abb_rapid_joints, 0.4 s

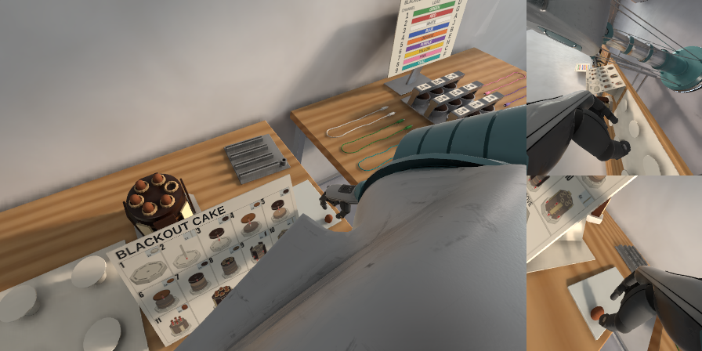R joints -45 34 22 92 74 -28 -42, 180 -496 916, 0 0 -100, 100 2 0, 18, tips 15 24 125, 15 71 125, 7 43 74. L joints -22 53 35 87 103 -93 -130, 289 501 1123, 48 -10 -87, 17 98 -2, 24, tips 15 -20 124, 15 -74 126, 7 -43 74. Torso joints 558. Base. Head -48 52. Camera 66 -56 1608, 41 -46 -79, -74 -67 0
T_ROB_R: MoveAbsJ [-45.2,33.6,21.8,91.9,74.3,-27.6,-42.1], vmax, fine, tool0;
T_ROB_R: g_MoveTo 18.3;
T_ROB_R: Set_thumb [15.1,23.7,124.9];
T_ROB_R: Set_index [15.5,70.7,125.0];
T_ROB_R: Set_middle [6.6,43.1,74.1];
T_ROB_L: MoveAbsJ [-22.3,52.9,35.0,86.7,102.8,-93.3,-129.6], vmax, fine, tool0;
T_ROB_L: g_MoveTo 23.8;
T_ROB_L: Set_thumb [15.3,-19.8,124.1];
T_ROB_L: Set_index [15.2,-74.0,125.5];
T_ROB_L: Set_middle [6.6,-43.2,73.9];
Set_torso [557.8];
Set_base [0.0,0.0,0.0];
Set_head [-47.9,52.0];

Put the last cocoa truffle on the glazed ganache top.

T_ROB_R: MoveAbsJ [-43.6,33.3,20.5,89.1,76.1,-26.7,-45.1], vmax, fine, tool0;
T_ROB_R: Set_index [15.4,70.6,124.8];
T_ROB_R: Set_middle [6.6,43.2,74.2];
T_ROB_L: Set_thumb [15.6,-19.6,124.0];
T_ROB_L: Set_middle [6.6,-43.3,73.6];
Set_base [0.0,-0.2,0.0];
